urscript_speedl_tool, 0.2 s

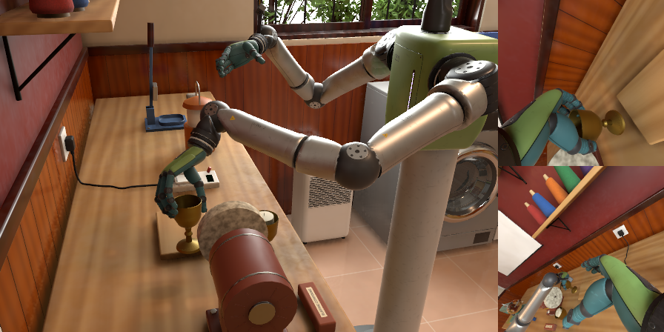R -21 271 1259, 14 23 -96, -99 7 -13, 96, tips 15 -12 123, 21 106 124, 4 106 125, -13 107 122, -28 104 102. L -144 499 830, 17 85 -50, 95 1 33, 55, tips 16 -2 125, 21 -72 125, 4 -71 125, -13 -68 121, -28 -68 109. Camera 642, 0 43 90, 100 0 0

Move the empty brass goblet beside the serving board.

speedl(in_tool([0.000, 0.000, 0.000, 0.00, 0.00, 0.00]), a=5) # right
rq_move(0) # right
set_thumb([0.000, 0.000, 0.000]) # right
set_index([0.000, 0.000, 0.000]) # right
set_middle([0.000, 0.000, 0.000]) # right
set_ring([0.000, 0.000, 0.000]) # right
set_little([0.000, 0.000, 0.000]) # right
speedl(in_tool([0.110, 0.154, -0.086, 0.06, -0.02, 0.09]), a=5) # left
rq_move(149) # left
set_thumb([0.000, 0.000, 0.000]) # left
set_index([0.000, 0.000, 0.000]) # left
set_middle([0.000, 0.000, 0.000]) # left
set_ring([0.000, 0.000, 0.000]) # left
set_little([0.000, 0.000, 0.000]) # left
